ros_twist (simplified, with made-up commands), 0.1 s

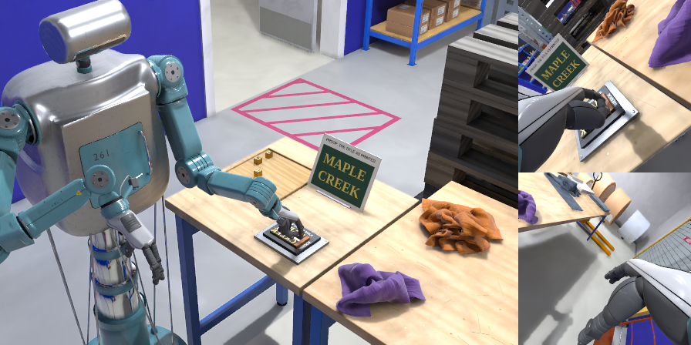R 449 -164 279, 0 0 -100, 100 0 0, 96, tips 15 -12 123, 21 106 124, 4 106 125. L 439 322 59, 0 -13 -99, 0 -99 13, 0, tips 33 -78 94, 29 -110 121, 5 -40 64. Base. Camera 1453 -781 1274, -60 59 -54, 71 71 -1

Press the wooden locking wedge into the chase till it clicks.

right_twist: {linear: {x: 0.000, y: 0.000, z: 0.000}, angular: {x: 0.00, y: 0.00, z: 0.00}}
right_gripper: {position: 0.096}
right_thumb: {thumb_x: 0.000, thumb_y: 0.000, thumb_z: 0.000}
right_index: {index_x: 0.000, index_y: 0.000, index_z: 0.000}
right_middle: {middle_x: 0.000, middle_y: 0.000, middle_z: 0.000}
left_twist: {linear: {x: -0.004, y: -0.006, z: -0.040}, angular: {x: 0.00, y: 0.00, z: 0.00}}
left_gripper: {position: 0.000}
left_thumb: {thumb_x: 0.000, thumb_y: 0.000, thumb_z: 0.000}
left_index: {index_x: 0.000, index_y: 0.000, index_z: 0.000}
left_middle: {middle_x: 0.000, middle_y: 0.000, middle_z: 0.000}
cmd_vel: {linear: {x: 0.000, y: 0.000}, angular: {z: 0.00}}
